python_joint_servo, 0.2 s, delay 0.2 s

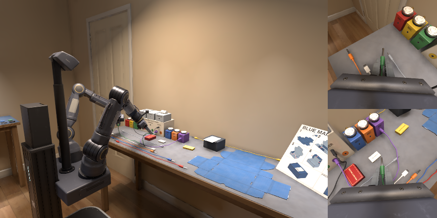R joints -19 24 4 105 -70 58 98, 525 -193 104, 51 -39 -77, -61 -79 0, 12. L joints -16 28 5 102 -70 64 106, 527 217 90, 42 49 -77, 76 -65 0, 12. Torso joints 369. Base. Camera -456 -1138 560, 75 63 -20, 64 -77 1
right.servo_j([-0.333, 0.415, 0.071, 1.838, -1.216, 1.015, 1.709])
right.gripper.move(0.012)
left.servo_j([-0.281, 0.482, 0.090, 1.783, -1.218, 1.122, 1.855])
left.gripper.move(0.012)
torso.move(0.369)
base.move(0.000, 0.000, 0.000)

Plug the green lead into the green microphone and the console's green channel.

right.servo_j([-0.340, 0.504, 0.135, 1.740, -1.232, 0.880, 1.501])
right.gripper.move(0.000)
left.servo_j([-0.226, 0.476, 0.101, 1.781, -1.265, 0.975, 1.706])
left.gripper.move(0.000)
